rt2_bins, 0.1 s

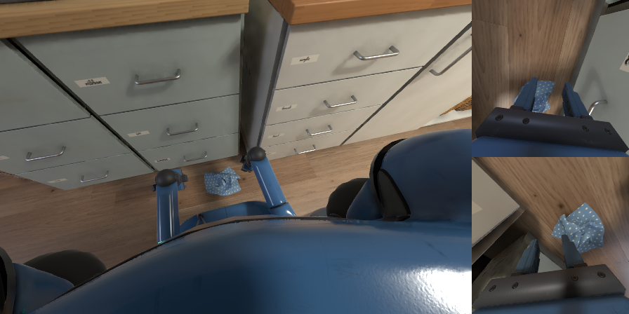R 451 -153 185, 28 10 -96, -84 51 -19, 44. L 430 192 202, 31 0 -95, 95 0 31, 50. Base. Camera 93 -15 980, 47 -11 -88, -23 -97 0

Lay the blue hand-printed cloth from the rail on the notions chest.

0 130 131 126 130 129 119 136 128 128 128 128 128 128 121 128 128 128
